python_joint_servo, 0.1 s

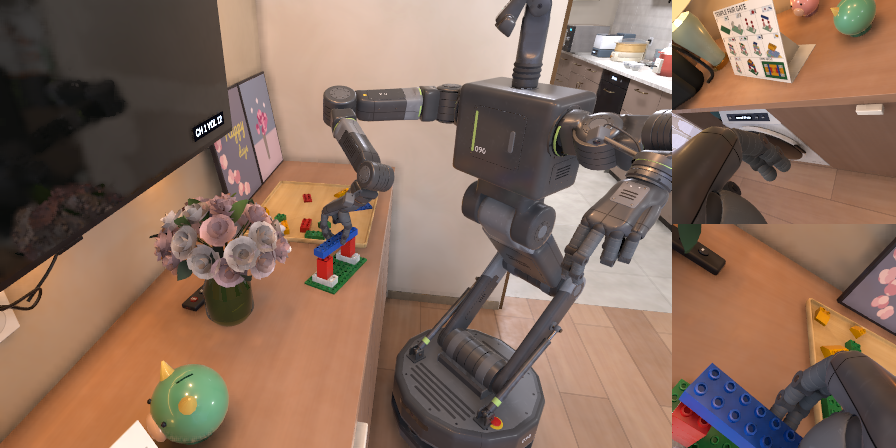R joints 93 29 -112 108 -117 100 -35, 448 -178 113, 0 0 -100, 45 -89 0, 25, tips 19 24 124, 23 65 126, 7 64 125, -10 43 56, -22 42 51. L joints 55 104 -37 124 90 -66 28, 360 420 327, 0 0 -100, -100 0 0, 77, tips 15 0 124, 24 -93 126, 6 -93 125, -10 -40 66, -21 -39 60. Torso joints 297. Base. Camera 983 671 692, -47 -75 -47, -84 54 0
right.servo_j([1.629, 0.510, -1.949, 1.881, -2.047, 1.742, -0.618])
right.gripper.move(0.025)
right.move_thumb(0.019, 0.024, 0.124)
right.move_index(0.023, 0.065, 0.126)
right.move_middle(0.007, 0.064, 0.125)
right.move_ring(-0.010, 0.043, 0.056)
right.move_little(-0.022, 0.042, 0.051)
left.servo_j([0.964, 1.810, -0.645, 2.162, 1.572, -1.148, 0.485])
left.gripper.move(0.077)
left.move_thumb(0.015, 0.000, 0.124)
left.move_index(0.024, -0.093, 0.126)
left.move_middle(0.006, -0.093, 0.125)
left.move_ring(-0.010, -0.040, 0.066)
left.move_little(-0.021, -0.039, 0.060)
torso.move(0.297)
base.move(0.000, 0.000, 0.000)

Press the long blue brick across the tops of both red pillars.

right.servo_j([1.620, 0.505, -1.950, 1.873, -2.045, 1.746, -0.602])
right.gripper.move(0.010)
right.move_thumb(0.021, 0.061, 0.109)
right.move_index(0.021, 0.045, 0.119)
right.move_middle(0.005, 0.050, 0.118)
right.move_little(-0.021, 0.041, 0.052)
left.move_ring(-0.010, -0.040, 0.065)
left.move_little(-0.021, -0.040, 0.059)
